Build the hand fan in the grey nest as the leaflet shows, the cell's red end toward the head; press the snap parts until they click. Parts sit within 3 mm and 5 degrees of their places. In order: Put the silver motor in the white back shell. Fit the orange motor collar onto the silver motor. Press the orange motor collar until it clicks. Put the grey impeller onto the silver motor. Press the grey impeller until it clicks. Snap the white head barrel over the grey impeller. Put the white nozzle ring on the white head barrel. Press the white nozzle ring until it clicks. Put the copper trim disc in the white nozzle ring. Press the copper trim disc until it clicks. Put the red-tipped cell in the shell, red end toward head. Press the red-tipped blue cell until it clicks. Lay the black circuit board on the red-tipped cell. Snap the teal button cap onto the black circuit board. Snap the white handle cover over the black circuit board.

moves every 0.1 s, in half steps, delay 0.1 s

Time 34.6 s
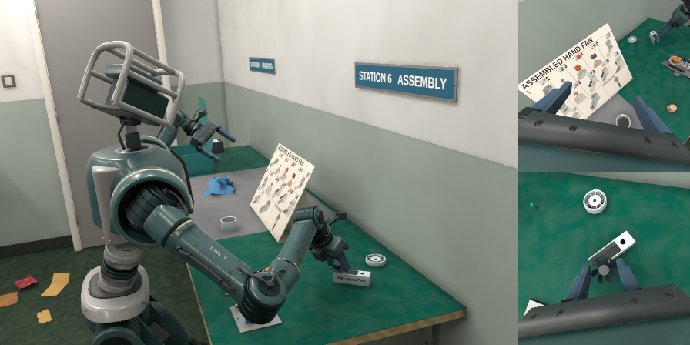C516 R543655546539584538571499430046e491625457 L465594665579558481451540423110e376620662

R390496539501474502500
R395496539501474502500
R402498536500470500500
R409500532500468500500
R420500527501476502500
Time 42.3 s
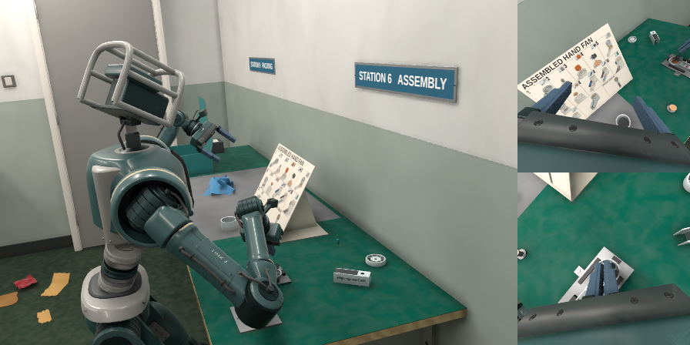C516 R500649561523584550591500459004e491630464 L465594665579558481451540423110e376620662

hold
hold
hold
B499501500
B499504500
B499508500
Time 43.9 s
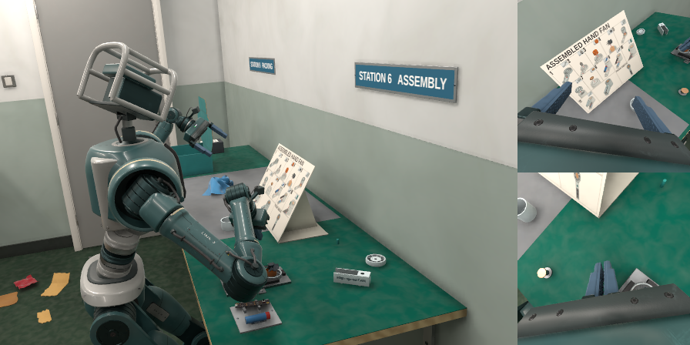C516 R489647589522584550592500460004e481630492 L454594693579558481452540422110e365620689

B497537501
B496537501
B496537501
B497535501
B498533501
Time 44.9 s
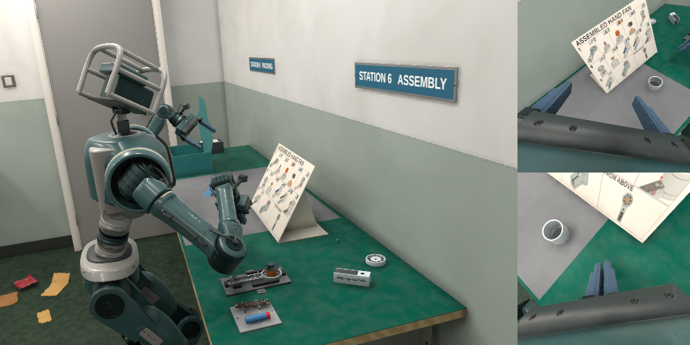C516 R477647622522584550592500460004e469630524 L440594725579558482452540422110e351620721

B499512501
B499507501
hold
hold
hold
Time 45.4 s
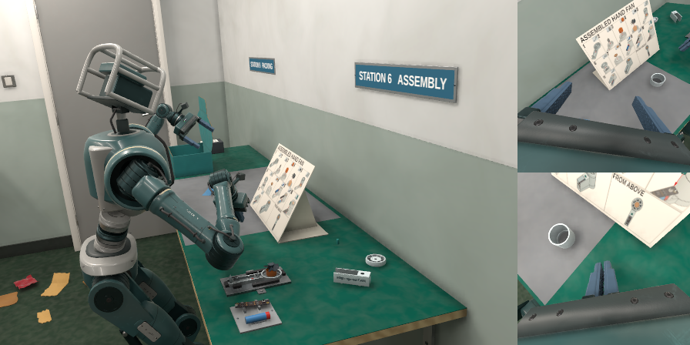C516 R475647625522584550592500461004e468630528 L439594729579558482452540422110e350620724

hold
hold
R494502512498498501540
R491504527496496502540
R484506545495494503540
R478508560493490503540
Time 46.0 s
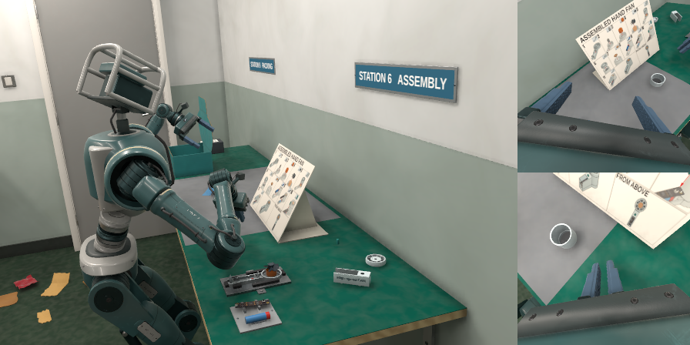C516 R474648628521585549593500462017e469630531 L439594728579558482452540422110e350620724

R471508574490488503540
R468508582490486503540
R467510584488484503540
R467512580487484504500
R472510571488486503500
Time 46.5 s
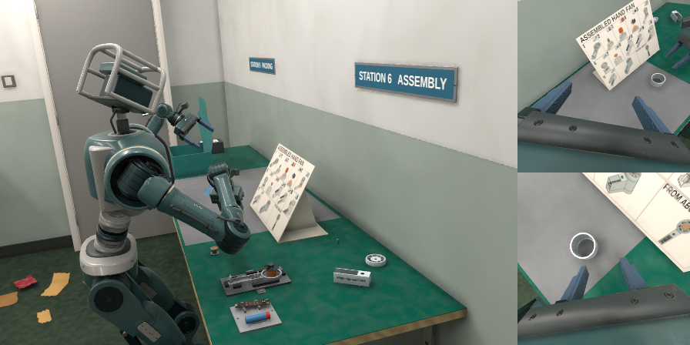C516 R466650650511590542597500475067e473629561 L439594729579558482452540422110e350620724

R476506560493490503500
R482506546
R489506532
R494506516
hold
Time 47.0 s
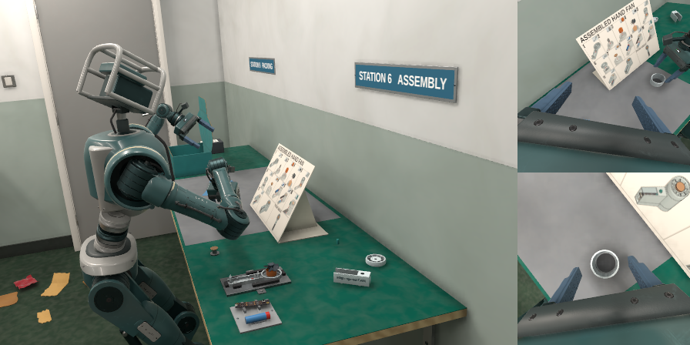C516 R461653663507592538598500480084e471628573 L439594729579558482452540422110e350620724

hold
hold
hold
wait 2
R502516499499500498500
R503532501499500498488
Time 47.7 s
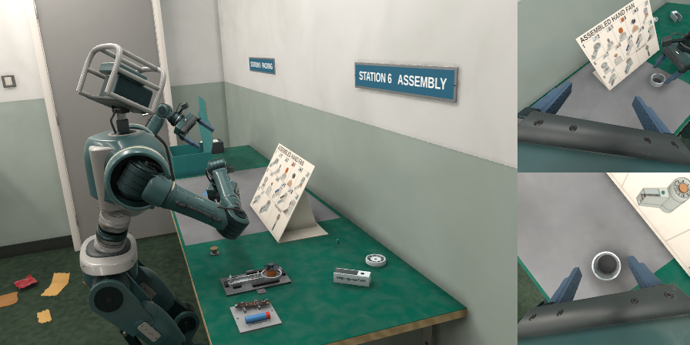C516 R461654663508592538598500480084e471628572 L439594729579558482452540422110e350620724

R503536501
R502534499
R500532500
R500528500
R500518500
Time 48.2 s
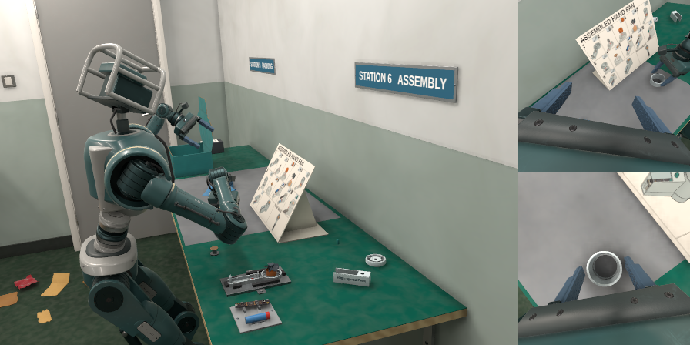C516 R461663663508592538598500480072e469631570 L439594729579558482452540422110e350620724

hold
hold
R500498500500500500460
R500498500500500500460
R500500500500500500460
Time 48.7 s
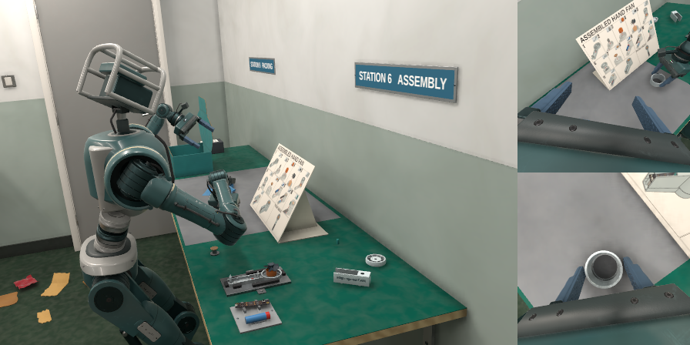C516 R461664663508592538598499480062e469631570 L439594729579558482452540422110e350620724

R500500500500500500460
R500500500500500500490
R500500500500500500490
R500500500500500500490
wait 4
R500484500
R502468495
R508460476
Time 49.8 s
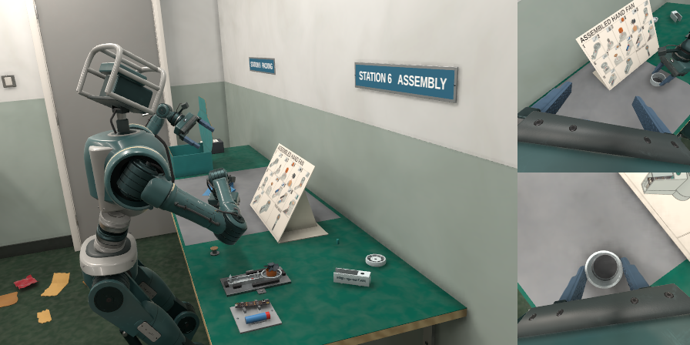C516 R461660663508592538598500480061e470630570 L439594729579558482452540422110e350620724

R518460454e514494464
R523468442500510500500
R526480439500520500500
R529488431500526500500
R533490420498530501500
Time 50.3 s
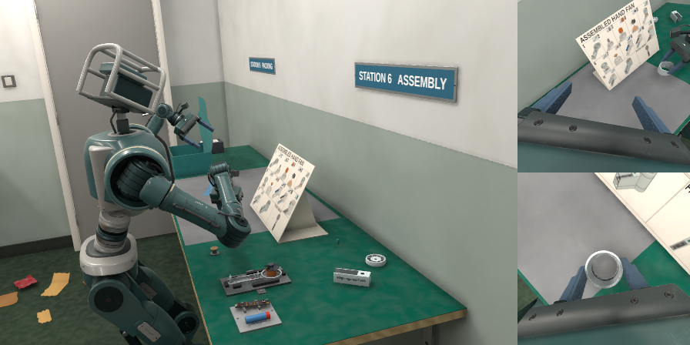C516 R468653647513592537595500468061e473630558 L439594729579558482452540422110e350620724

R536490409498530501500
R537490405500526500500
R537492402500526500500
R538492404498526501500
R538492404498526501500
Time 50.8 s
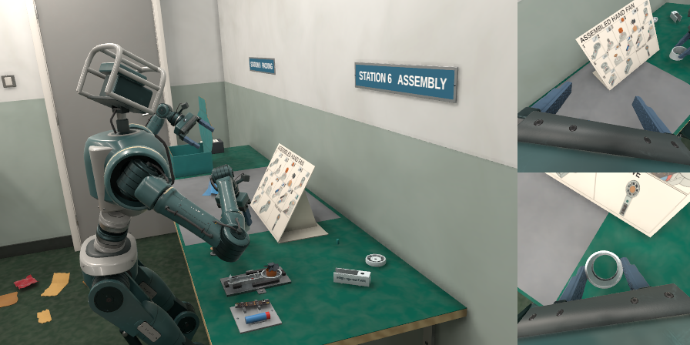C516 R478650621522592533583500445061e471629534 L439594728579558482452540422110e350620724

R537490402498526501500
R537490402500526500500
R538492404500526500500
R538492404498526501500
R537490402498526501500
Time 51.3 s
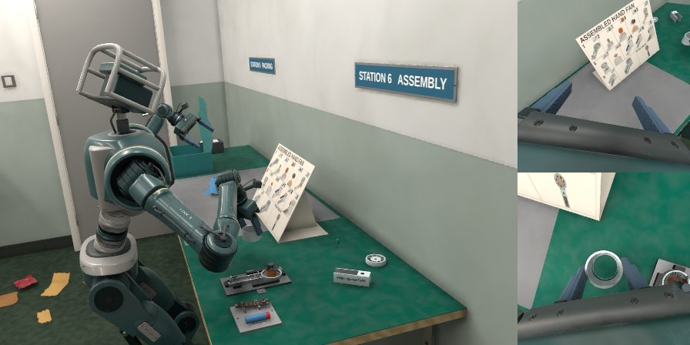C516 R488647595529592527567500426061e463621510 L439594729579558482452540422110e350620724

R537490402500528500500
R536492408499528498500
R531494416497530499500
R528496429498530501500
R526496434500522500500
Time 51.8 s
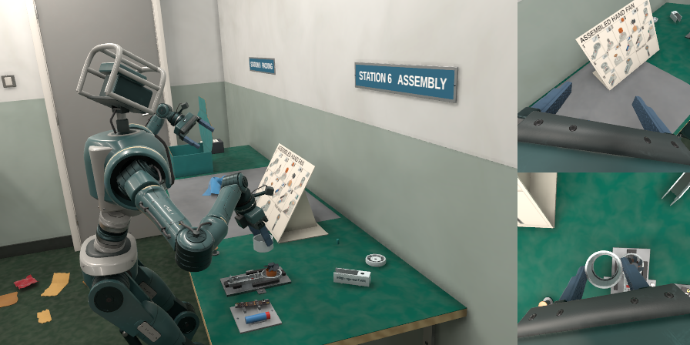C516 R497645571535592517545500411061e453609492 L439594729579558482452540422110e350620724

R522498440500510500500
R516504455500504500500
R512508470
R506508484
R502504495
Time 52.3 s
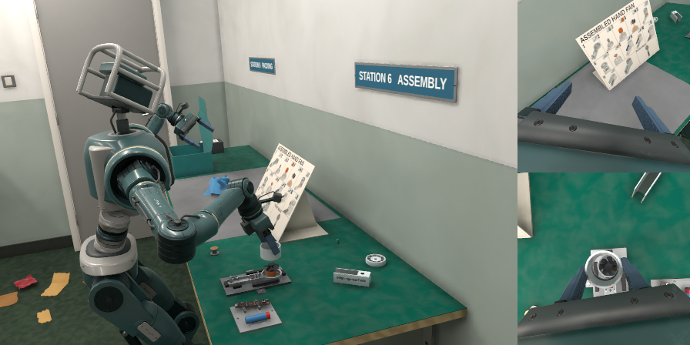C516 R501646561536592516540500408061e447602486 L439594729579558482452540422110e350620724

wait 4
R500500500
hold
hold
R499506498
R496512497
R496516495
R496516495
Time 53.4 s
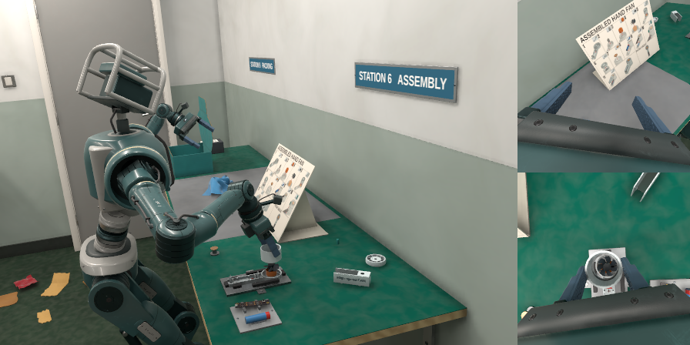C516 R500648560536592516540500409061e445601485 L439594729579558482452540422110e350620724

R498520496
R499524498
R500526500
R500528500
R500528500
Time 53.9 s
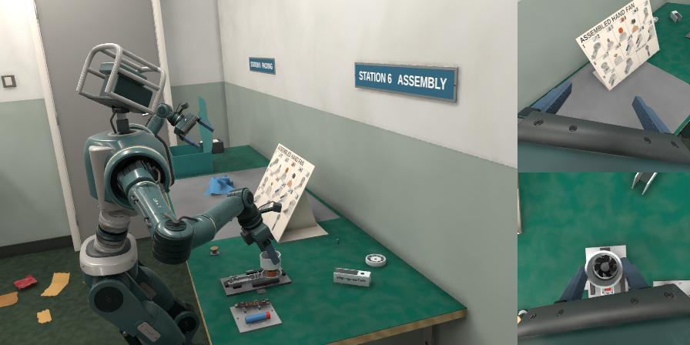C516 R500654559536592516540500409061e444602485 L439594729579558482452540422110e350620724

R501524502
R498520501
R500514500
R500506500
hold
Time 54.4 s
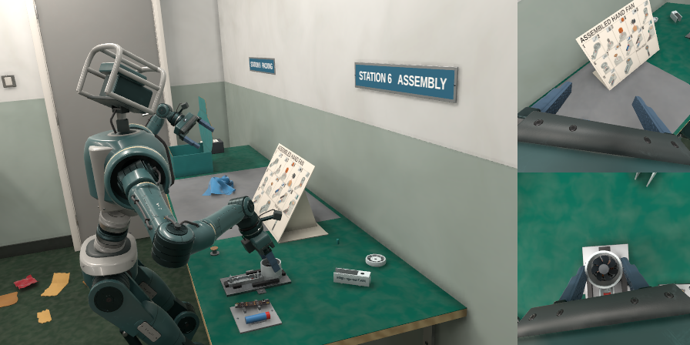C516 R500659559536592516540500409061e444604485 L439594729579558482452540422110e350620724

hold
R500512500
R500518500
R500522500
R499526498
R499528498
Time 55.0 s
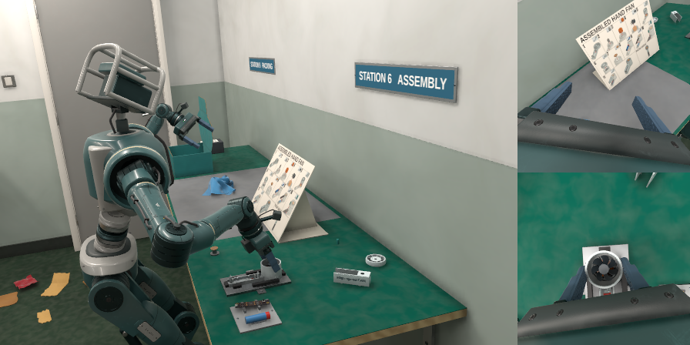C516 R500659559537592516541500409061e444604485 L439594729579558482452541422110e350620724

R500524500
R500516500
R500508500
R498506501
hold
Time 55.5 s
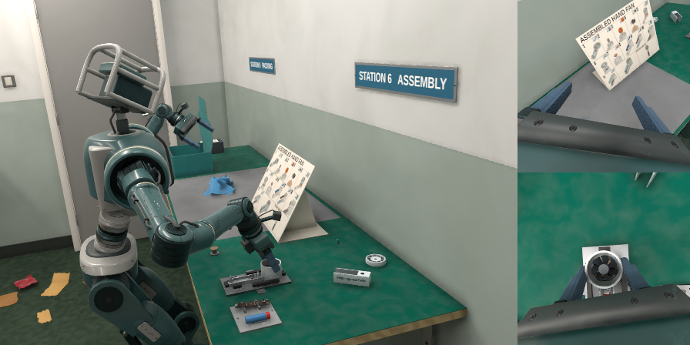C516 R500659559537592516541500409061e444604485 L439594729579558482452540422110e350620724

hold
R500506500501500502511
hold
hold
hold
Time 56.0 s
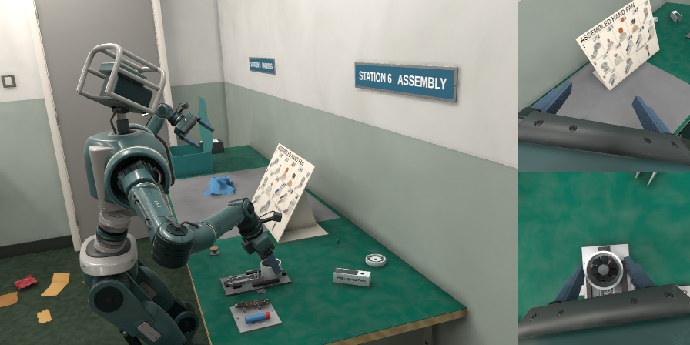C516 R500660559536592516541500409072e444604485 L439594729579558482452540422110e350620724

hold
hold
R500484500
R500468500
R506448499
R517436503500500500512
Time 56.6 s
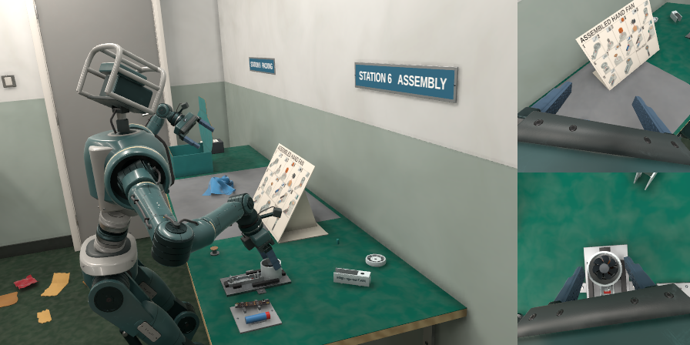C516 R501654559536592516541500409072e445602485 L439594729579558482452540422110e350620724

R539442508
R563458512500502500500
R584478513501506497500
R596494516502510495500
R601506516502512495500
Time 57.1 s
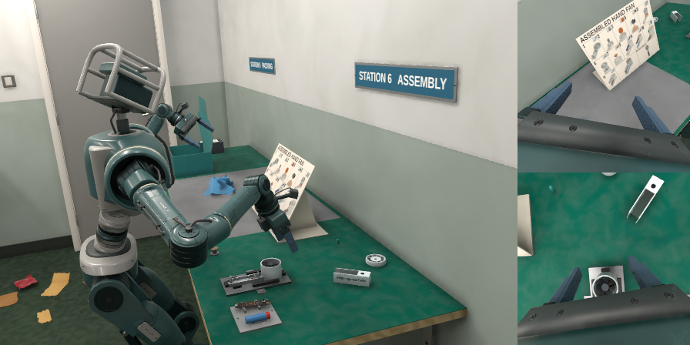C516 R518644562538591516537501407084e455609494 L439594729579558482452540422110e350620724

R603512515502510495500
R601516516500508496500
R603516515500508496500
R603514515501508493500
R603514515501508493500
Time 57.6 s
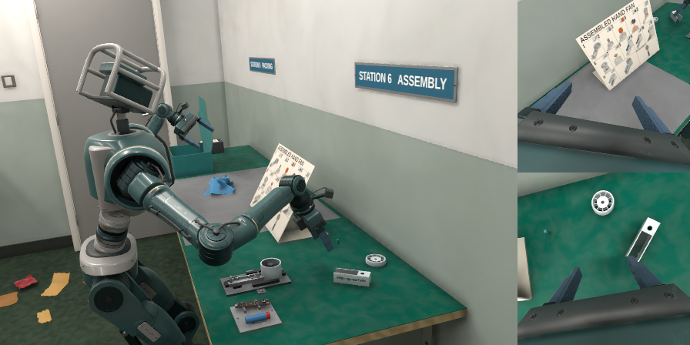C516 R546647567542590513529501404084e468616511 L439594729579558482452540422110e350620724

R601516516499508494500
R601516516501508493500
R598516515501510493500
R595516512501512493500
R583516511
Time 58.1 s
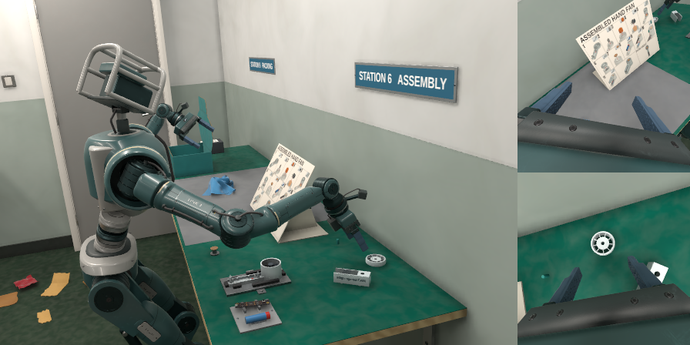C516 R572651571547588511521501402084e480613532 L439594729579558482452540422110e350620724

R567518510500504496500
R545524505
R525526501
R511518499
R504508498499500498500
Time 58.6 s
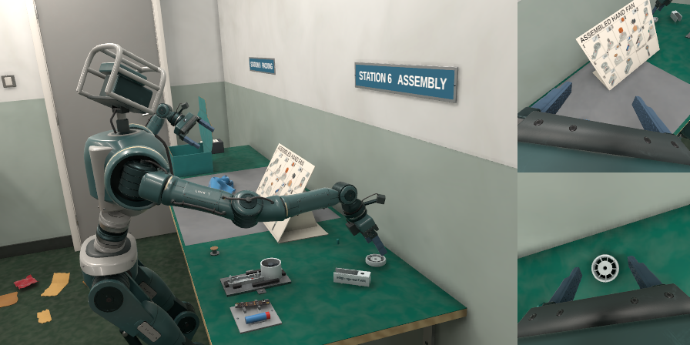C516 R583656573548587510520500402084e484608545 L439594729579558482452540422110e350620724

hold
hold
hold
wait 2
R499514503
R500528504499500498488
